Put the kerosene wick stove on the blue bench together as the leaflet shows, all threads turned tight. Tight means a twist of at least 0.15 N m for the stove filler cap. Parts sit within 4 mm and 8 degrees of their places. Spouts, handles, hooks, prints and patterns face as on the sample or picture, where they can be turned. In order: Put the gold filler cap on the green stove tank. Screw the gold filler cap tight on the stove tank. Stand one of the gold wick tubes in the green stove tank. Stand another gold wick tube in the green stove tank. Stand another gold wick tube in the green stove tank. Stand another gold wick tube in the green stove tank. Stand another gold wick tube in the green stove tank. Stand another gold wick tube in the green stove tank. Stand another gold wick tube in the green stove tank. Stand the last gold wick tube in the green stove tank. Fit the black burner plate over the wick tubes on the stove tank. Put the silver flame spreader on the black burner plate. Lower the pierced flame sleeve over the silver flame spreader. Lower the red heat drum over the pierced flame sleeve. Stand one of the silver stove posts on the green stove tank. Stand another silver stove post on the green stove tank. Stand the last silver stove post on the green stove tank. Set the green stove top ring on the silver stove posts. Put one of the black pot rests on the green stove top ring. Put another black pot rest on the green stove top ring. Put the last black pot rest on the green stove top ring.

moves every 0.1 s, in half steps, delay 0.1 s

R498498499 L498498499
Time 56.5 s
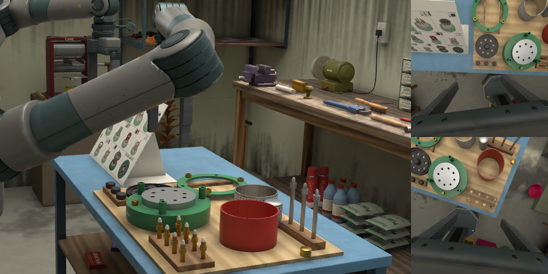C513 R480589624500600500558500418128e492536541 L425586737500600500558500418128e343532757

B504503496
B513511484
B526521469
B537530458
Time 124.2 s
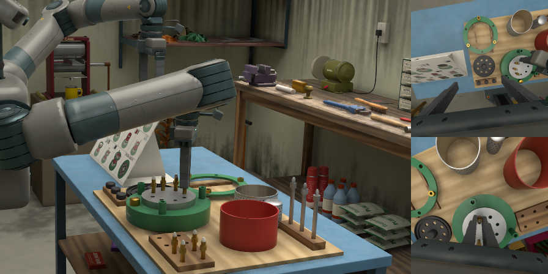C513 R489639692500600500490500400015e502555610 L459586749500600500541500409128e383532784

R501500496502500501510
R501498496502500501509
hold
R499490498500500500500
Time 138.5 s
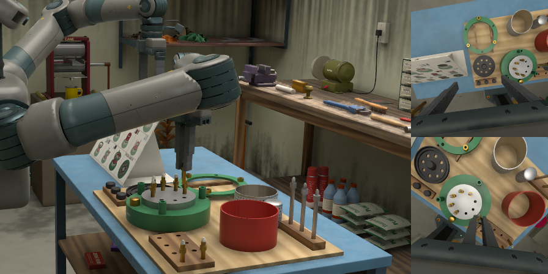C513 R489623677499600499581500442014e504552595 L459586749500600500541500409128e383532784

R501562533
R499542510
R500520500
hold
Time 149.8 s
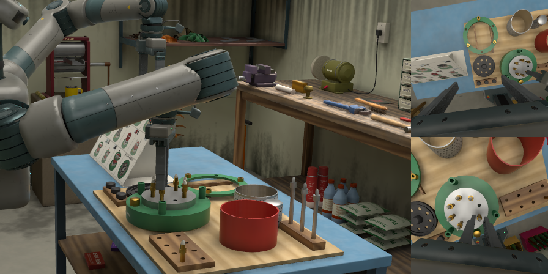C513 R474632676500600497490497401024e502547599 L459586749500600500541500409128e383532784

R511418449500488500500e492464436
R518442416501482502500e499484404
R526478387501476502500e503506379
R530504373502474501506e504526367
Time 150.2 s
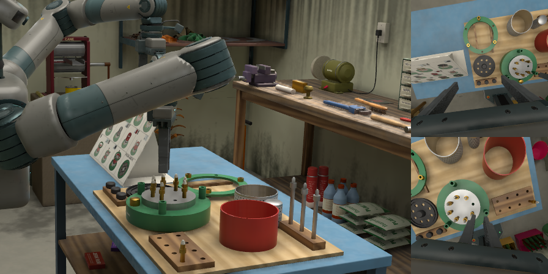C513 R477621665500600498499498400024e501543585 L459586749500600500541500409128e383532784

R531522369500472500500e503542364
R530532371500472500500e497548365
R528540373500472500500e489556369
R527546375500474500500e482558367
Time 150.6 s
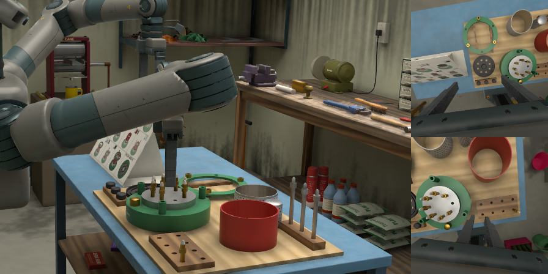C513 R482626643500600500516499401030e500550561 L459586749500600500541500409128e383532784

R527550377500474500500e473560369
R529552377500474500500e464562370
R528554381500474500500e456560377
R527554385500476500500
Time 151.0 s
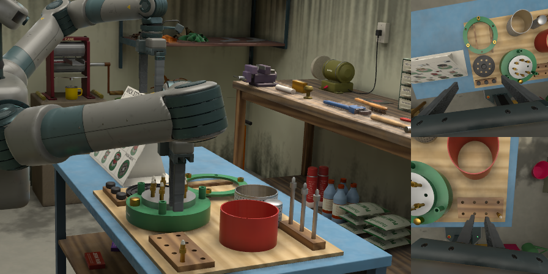C513 R488635622500600500531500405030e494560537 L459586749500600500541500409128e383532784

R521546404500480500500
R516536426498484499500
R509520457498490499500
R503510480
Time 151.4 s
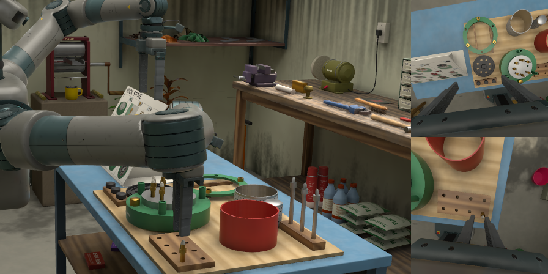C513 R491642608500600501541501409030e487568523 L459586749500600500541500409128e383532784

hold
hold
hold
hold
hold
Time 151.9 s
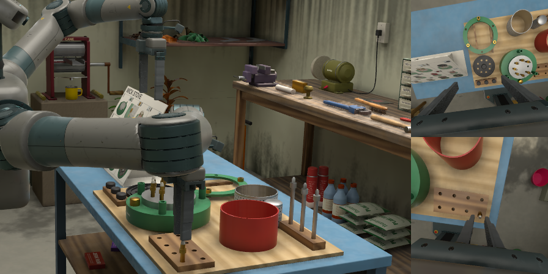C513 R491643607500600500541500409030e487569523 L459586749500600500541500409128e383532784

hold
R498498501
R497498503
hold
R498498501
hold
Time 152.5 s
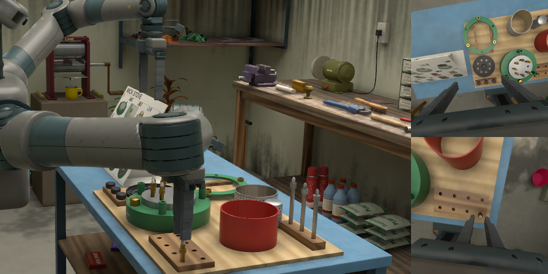C513 R491643608500600500541500409030e487568523 L459586749500600500541500409128e383532784

hold
R501518498 L499522498500498500460
R501536496 L500550494500494500460
R501550496 L501586490500490500460
R501548498 L503608488500488500464e514538516
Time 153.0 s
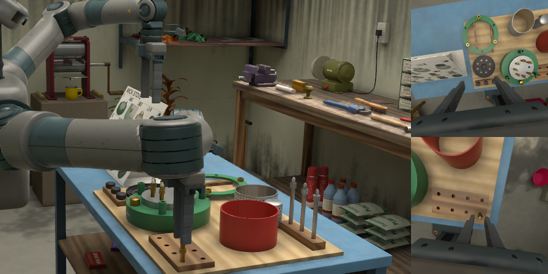C513 R491648607500600500541500409030e488571523 L459593748500600500544500410079e384535786

R498534499 L504622486500486500500e519542515
R498518499501500498479 L504628486500486500500e521544514
L502630484501486498500e526550513
R498498499 L502630484501486498500e528552512
